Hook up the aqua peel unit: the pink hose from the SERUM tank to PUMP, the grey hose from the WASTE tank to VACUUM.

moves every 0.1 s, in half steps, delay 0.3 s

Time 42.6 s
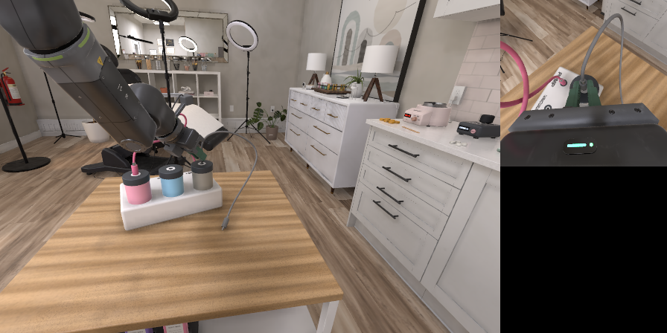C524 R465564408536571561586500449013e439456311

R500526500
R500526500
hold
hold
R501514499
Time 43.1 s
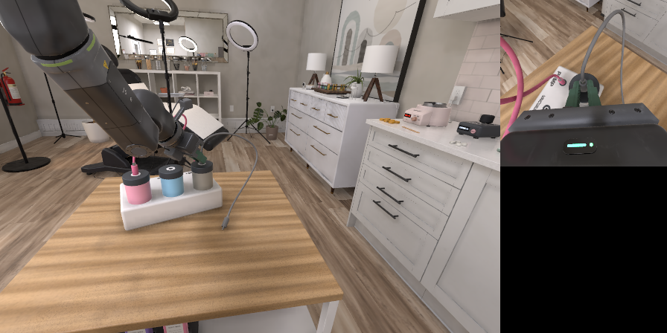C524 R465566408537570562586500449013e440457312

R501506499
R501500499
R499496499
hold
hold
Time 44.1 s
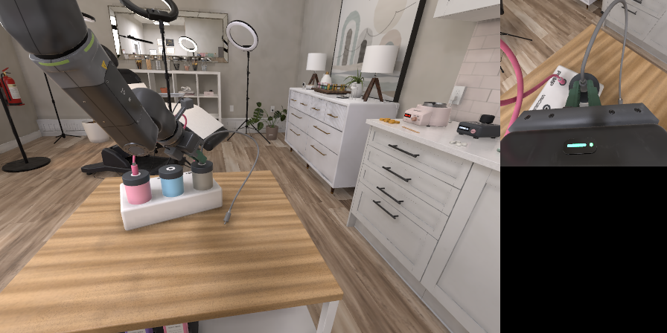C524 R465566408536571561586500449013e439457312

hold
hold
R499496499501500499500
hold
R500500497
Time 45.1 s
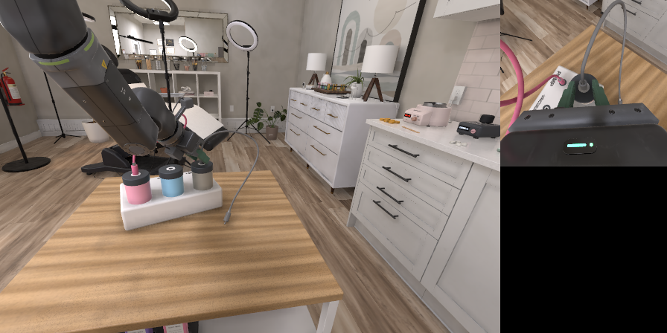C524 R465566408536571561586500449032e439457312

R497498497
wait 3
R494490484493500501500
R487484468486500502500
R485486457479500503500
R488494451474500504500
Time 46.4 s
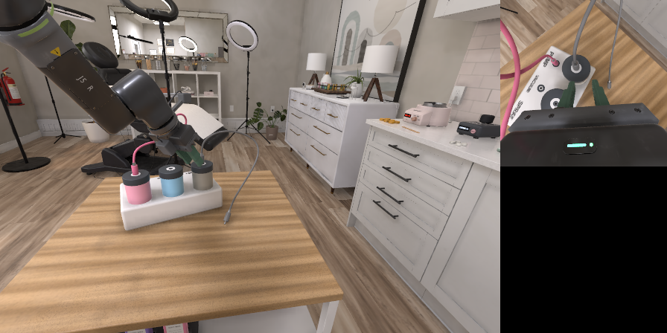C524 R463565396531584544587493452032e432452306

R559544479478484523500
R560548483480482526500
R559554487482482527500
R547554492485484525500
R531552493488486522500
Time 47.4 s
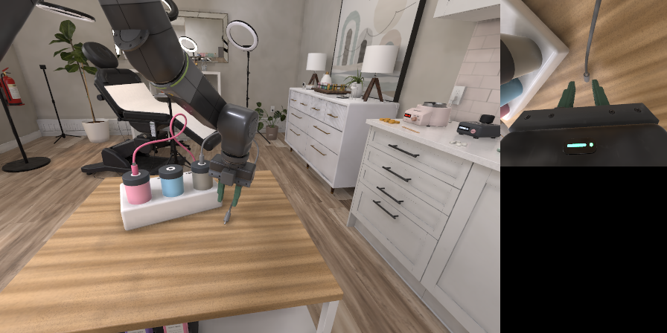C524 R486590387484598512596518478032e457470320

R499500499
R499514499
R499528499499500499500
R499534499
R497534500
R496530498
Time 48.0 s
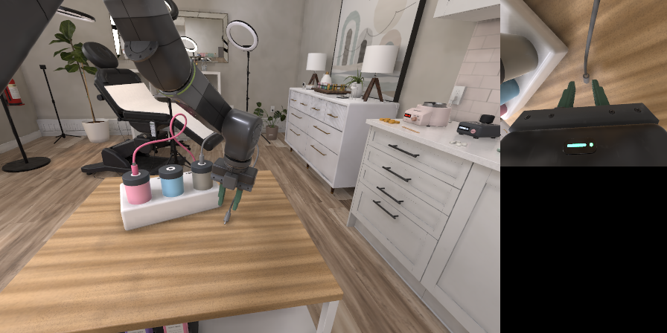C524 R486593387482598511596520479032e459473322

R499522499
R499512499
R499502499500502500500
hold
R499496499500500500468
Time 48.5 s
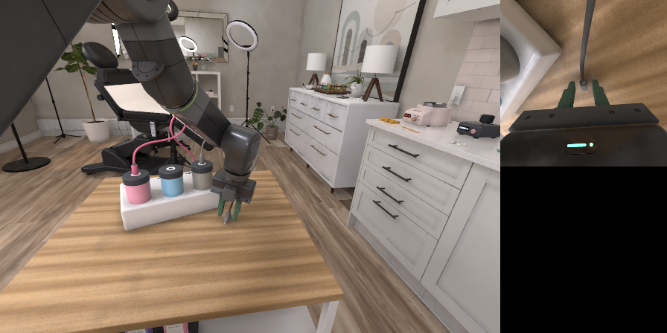C524 R485602387482598510596519479032e460478325

R499498499
hold
hold
hold
hold
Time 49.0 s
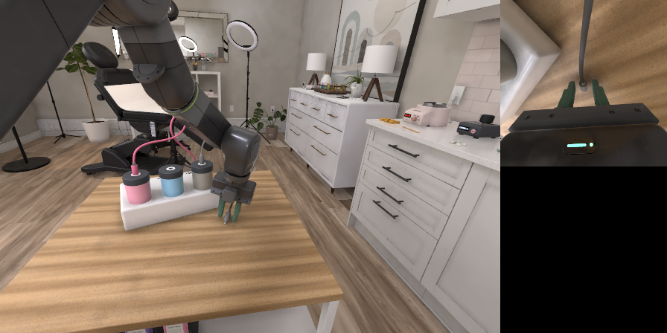C524 R485602387482598510596520479032e460479326

hold
hold
R489480488500506500500
R474462478501514499500
R455446465503524497500
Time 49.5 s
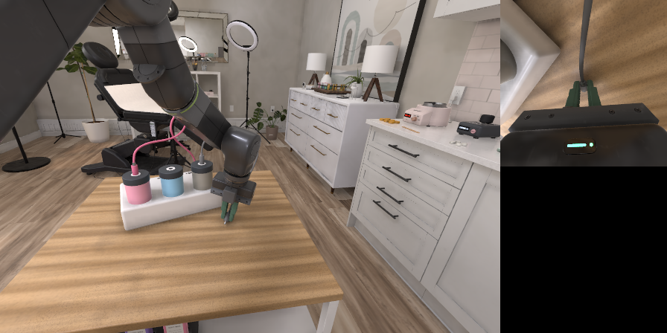C524 R485602387482598510596520479013e460479326

R438436456501532499500
R428432457501536499500
R424434461504536499500
R419436468506534497500
R418436472504534496500
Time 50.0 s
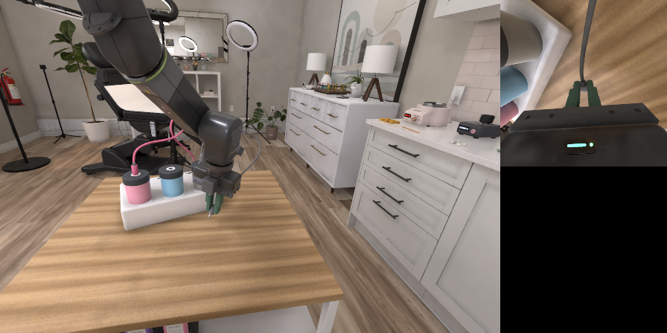C524 R475590379486598515589519459013e453465317

R416436479506536495500
R414438486509536495500
R414438492509534495500
R412440499510534493500
R413442509510536491500
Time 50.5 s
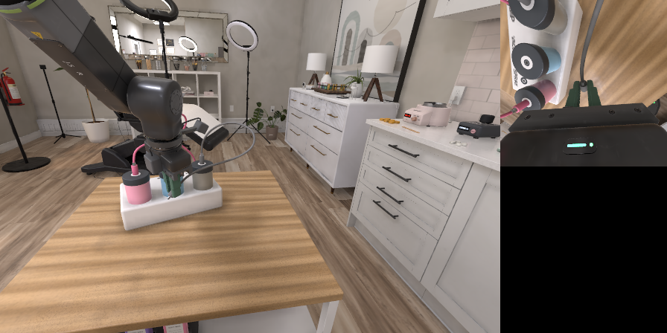C524 R452572371497597524571519432013e436447300

R418446517510536491500
R425450528512534489500
R432456538512534486500
R441466548511534485500
R455474557508532482500
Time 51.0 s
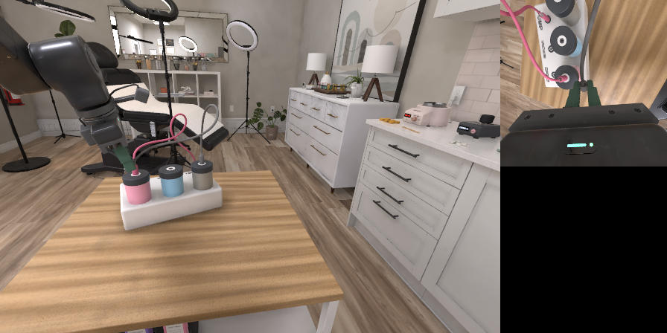C524 R429556374514594531547521415013e421440287

R471486564508530479500
R488498570507528478500
R509514573503526476500
R526526573500526473500
R542540570496524471500
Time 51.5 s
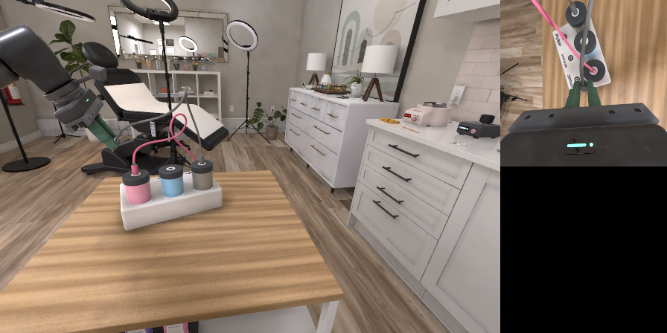C524 R416549389540587531524523406013e409446295

R554552562493522471500
R563562551489522473500
R562568541486520475500
R554572529484516479500
R542568516484514482500
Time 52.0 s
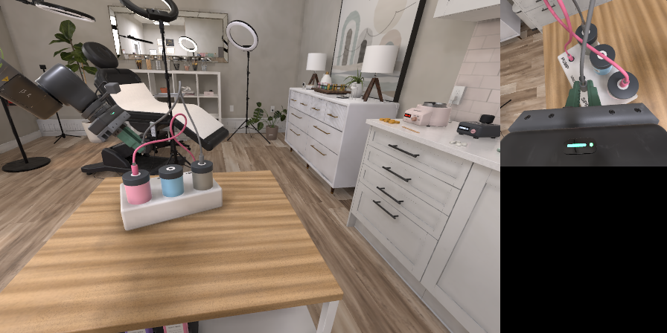C524 R425560409566574515505515401013e402470319

R527554506488510487500
R511538501492506491500
R503518497496504496500
hold
hold
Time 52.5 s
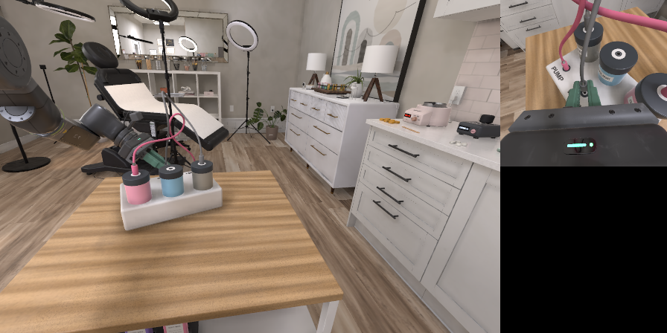C524 R436578415578562495493501400013e402499336

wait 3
R503498500
hold
R503498497
hold
hold
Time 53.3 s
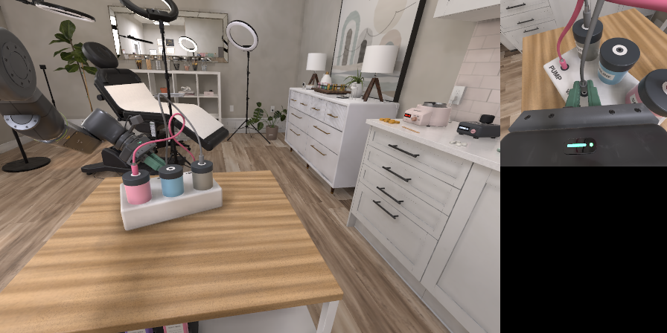C524 R436579415579561493491500400013e402503338

hold
hold
R501504499500500497500
R500508500500500494500
R499510499
R500510497
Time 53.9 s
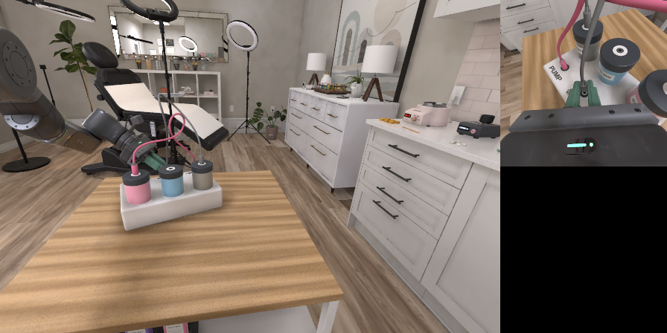C524 R436579415579561493491500400013e402503338

R503510497
R503510497
R501512499
R501518499
R501520499
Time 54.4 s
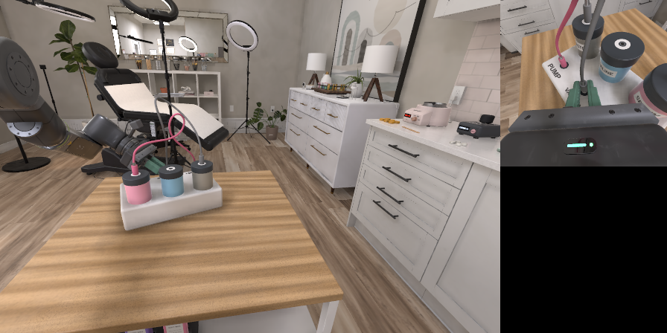C524 R436582415581559493491500400013e401506339

R501524499
R501526499
R501522499
hold
hold
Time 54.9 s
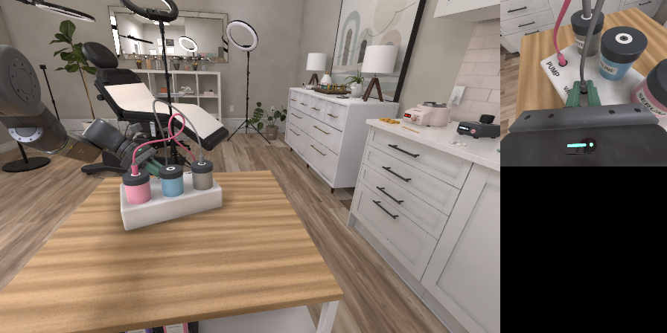C524 R436585415581558493491501400013e401509339

R501512499
R501506499
R501500499
R501496499
hold
hold
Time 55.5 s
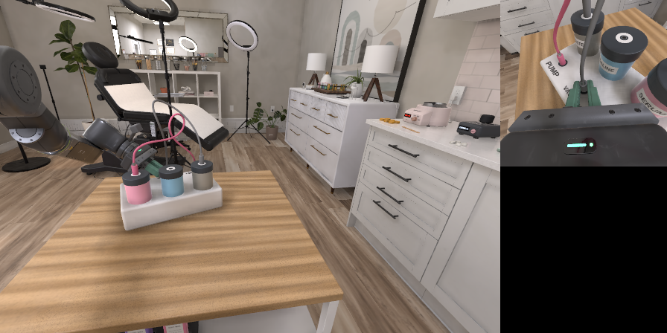C524 R436585415581558493491500400013e401509339

R501496499501500501519
hold
hold
hold
hold
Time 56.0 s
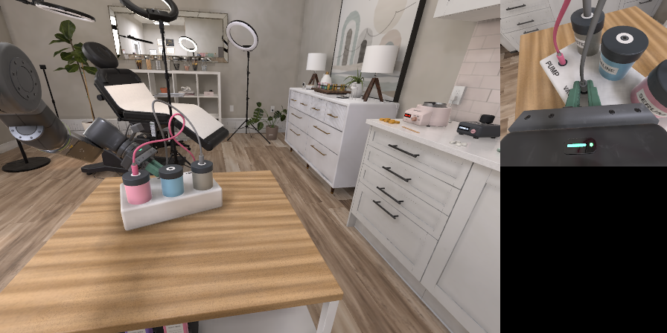C524 R436585415580559493491500400013e401508339

hold
R493494498
R477486499
R456474502
R439464504
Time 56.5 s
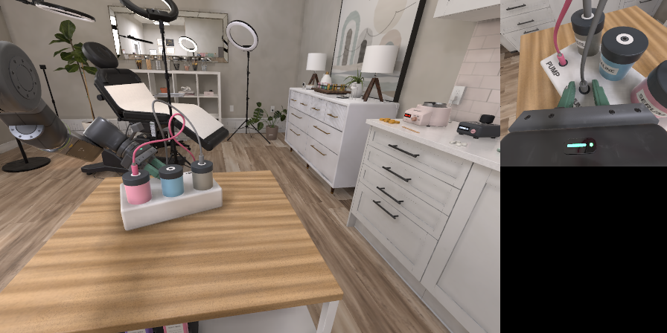C524 R436585415580559493491500400032e401508339

R429460505500500500540
R423458505500500500540
R426460505500500500540
R436462504500500500540
R450472502500500500540
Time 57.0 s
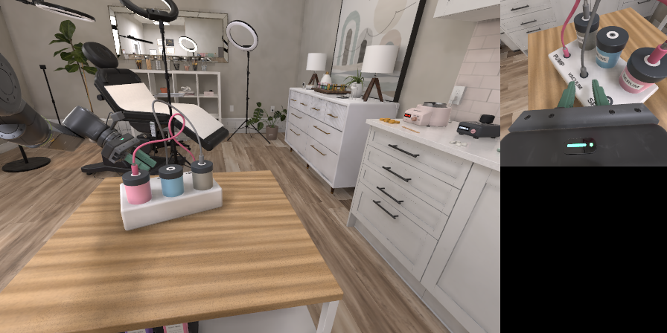C524 R421576416580559493491500400032e395509337

R467480500500500500529
R483488499
R494492500
hold
hold
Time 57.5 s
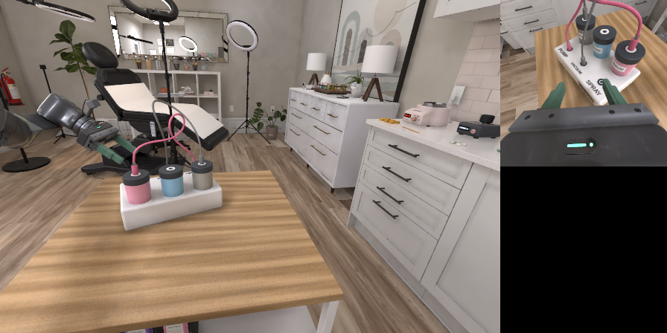C524 R406569418580559493492500400073e386517336

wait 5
R504498496
hold
hold
hold
hold
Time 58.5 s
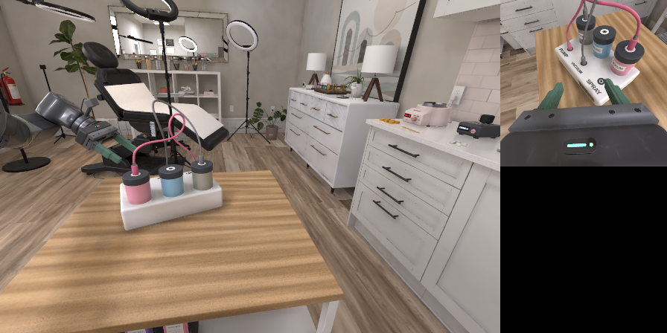C524 R406568418580559493492500400080e386519336

hold
hold
hold
hold
hold
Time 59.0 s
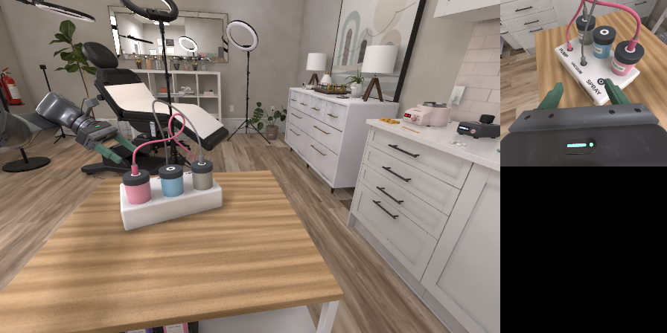C524 R406568418580559493491500400080e386519336

hold
hold
hold
hold
hold
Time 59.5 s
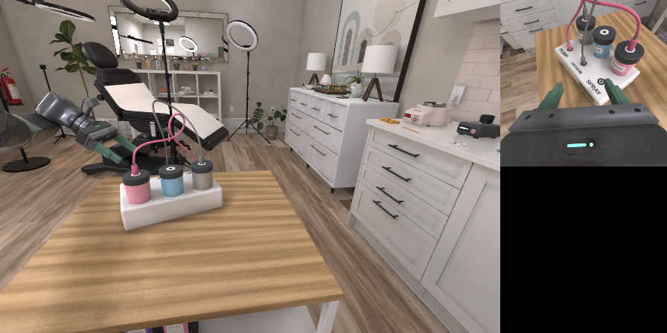C524 R406568418580559493491500400080e386519336

done
